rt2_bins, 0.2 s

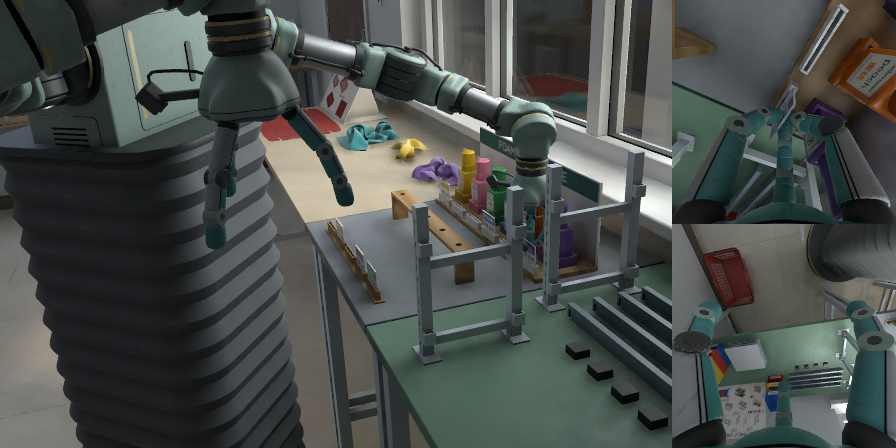R 436 -285 400, 0 0 -100, 0 100 0, 142, tips 0 -82 147, 71 41 147, -71 41 147. L 568 436 55, -1 -3 -100, -14 99 -3, 0, tips 0 8 146, 9 -5 146, -6 -2 145. Base. Camera 792 -807 620, -43 82 -37, 90 43 -9

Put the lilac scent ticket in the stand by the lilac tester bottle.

0 128 128 128 128 128 128 0 128 128 128 128 128 128 128 128 128 128 128 128 128 128 128 255 128 135 131 137 122 133 120 125 132 128 128 128
